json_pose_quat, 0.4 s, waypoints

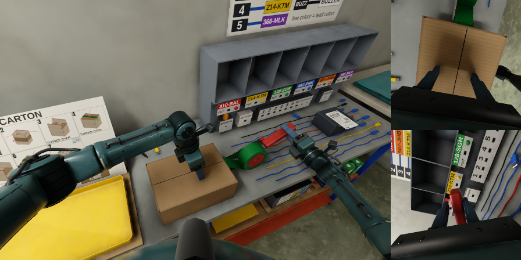R 638 -342 149, 93 36 0, 17 -43 -89, 33. L 492 -4 118, 7 -19 -98, -93 -36 0, 73. Base. Head 0 44. Camera 110 0 660, 72 0 -69, 0 -100 0
{"right": {"position": [0.638, -0.342, 0.149], "rotation": [0.473, -0.660, 0.251, -0.527], "gripper": 0.033}, "left": {"position": [0.492, -0.004, 0.118], "rotation": [0.058, 0.820, -0.563, 0.085], "gripper": 0.073}, "base": [0.000, 0.000, 0.000], "head": [-0.001, 0.769]}

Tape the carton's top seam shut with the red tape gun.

{"right": {"position": [0.632, -0.317, 0.133], "rotation": [0.475, -0.660, 0.256, -0.523]}, "left": {"position": [0.491, -0.006, 0.110], "rotation": [0.061, 0.820, -0.563, 0.086], "gripper": 0.072}}
